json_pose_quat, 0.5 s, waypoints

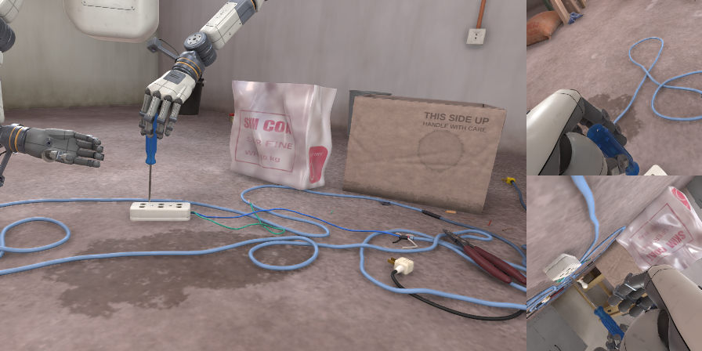R 391 -26 122, 74 67 3, -64 72 -28, 50, tips 15 14 124, 21 79 125, 4 79 125, -12 80 122, -27 82 109. L 431 117 199, -2 -28 -96, -92 39 -10, 10, tips 14 -34 123, 21 -57 126, 4 -62 125, -13 -52 122, -28 -55 109. Camera 1246 157 329, -93 25 -26, 24 97 7
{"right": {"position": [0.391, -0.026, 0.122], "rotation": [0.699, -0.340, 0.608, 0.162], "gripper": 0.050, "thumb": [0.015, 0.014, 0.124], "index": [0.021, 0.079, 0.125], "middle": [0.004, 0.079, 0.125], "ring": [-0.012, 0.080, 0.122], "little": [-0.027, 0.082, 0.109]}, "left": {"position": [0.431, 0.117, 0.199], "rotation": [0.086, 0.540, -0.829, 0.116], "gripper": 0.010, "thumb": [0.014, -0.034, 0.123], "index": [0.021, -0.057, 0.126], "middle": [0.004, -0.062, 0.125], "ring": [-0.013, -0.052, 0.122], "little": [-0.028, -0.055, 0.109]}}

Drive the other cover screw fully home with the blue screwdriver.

{"right": {"thumb": [0.015, 0.014, 0.125], "middle": [0.004, 0.080, 0.125]}, "left": {"position": [0.430, 0.122, 0.196], "rotation": [0.022, 0.871, -0.471, 0.134], "gripper": 0.001, "thumb": [0.019, -0.063, 0.110], "index": [0.020, -0.042, 0.120], "middle": [0.005, -0.045, 0.116], "little": [-0.028, -0.056, 0.109]}}
